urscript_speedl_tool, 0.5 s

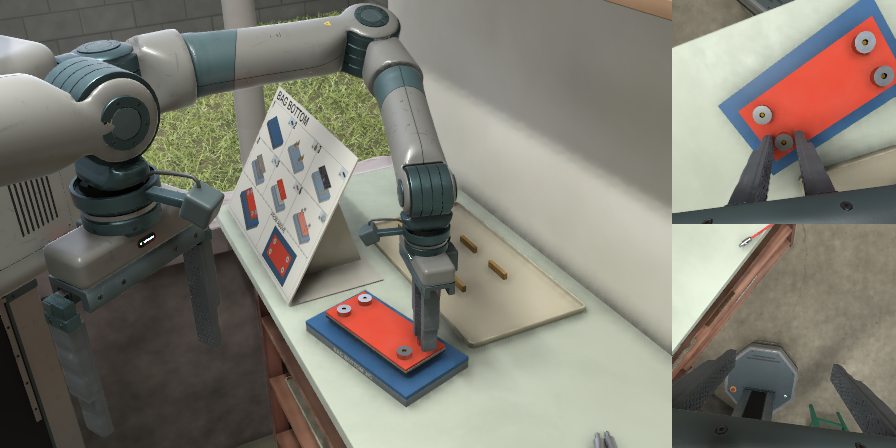R -190 457 531, 0 100 0, -57 0 -83, 128. L 102 751 937, 0 100 0, -20 0 98, 30. Camera 809, -3 50 87, 100 5 0

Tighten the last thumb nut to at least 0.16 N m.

speedl(in_tool([0.000, 0.000, 0.000, 0.00, 0.00, 0.00]), a=5) # right
rq_move(0) # right
speedl(in_tool([0.000, 0.000, 0.001, 0.00, 0.00, 0.17]), a=5) # left
rq_move(255) # left
